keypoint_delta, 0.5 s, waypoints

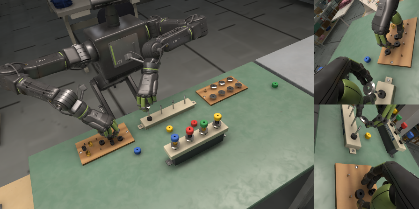R -270 703 623, -1 100 1, 99 1 -14, 30, tips 15 24 124, 24 70 126, 6 69 125, -10 40 66, -22 39 60. L -108 639 706, 0 100 -2, 30 2 95, 24, tips 16 -27 124, 24 -66 125, 6 -66 125, -10 -43 56, -22 -41 51. Base. Camera 743, -7 67 74, 100 10 0

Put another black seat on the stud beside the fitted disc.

R500515500505500500496500501t500500500i500500499m500500500r500500499l500500500 L504520499495500486503501514t502483495i499508498m500508497r500500500l500500500 B500500500
